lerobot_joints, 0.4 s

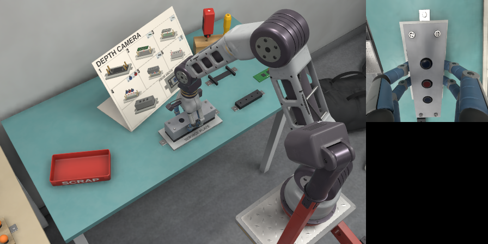R joints -14 27 115 0 38 15, 786 123 52, 1 0 -100, 100 -1 1, 51, tips 19 -34 146, 18 33 146, -18 34 146, -18 -34 146. Torso joints 333. Camera 92 653 1150, 50 -36 -79, -59 -81 0
{"j1.pos": -14.3, "j2.pos": 27.0, "j3.pos": 114.6, "j4.pos": 0.1, "j5.pos": 38.0, "j6.pos": 15.0, "grip.pos": 40, "thumb_x.pos": 18.5, "thumb_y.pos": -33.7, "thumb_z.pos": 146.1, "index_x.pos": 18.4, "index_y.pos": 33.3, "index_z.pos": 146.1, "middle_x.pos": -18.4, "middle_y.pos": 33.6, "middle_z.pos": 146.2, "ring_x.pos": -18.4, "ring_y.pos": -33.5, "ring_z.pos": 146.0, "t1.pos": 332.8}

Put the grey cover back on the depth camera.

{"j1.pos": -14.3, "j2.pos": 27.5, "j3.pos": 114.8, "j4.pos": 0.1, "j5.pos": 37.3, "j6.pos": 15.0, "grip.pos": 29, "thumb_x.pos": 18.5, "thumb_y.pos": -1.3, "thumb_z.pos": 134.5, "index_x.pos": 18.4, "index_y.pos": -11.0, "index_z.pos": 126.9, "middle_x.pos": -18.4, "middle_y.pos": -10.9, "middle_z.pos": 126.7, "ring_x.pos": -18.4, "ring_y.pos": 11.2, "ring_z.pos": 126.5, "t1.pos": 332.8}
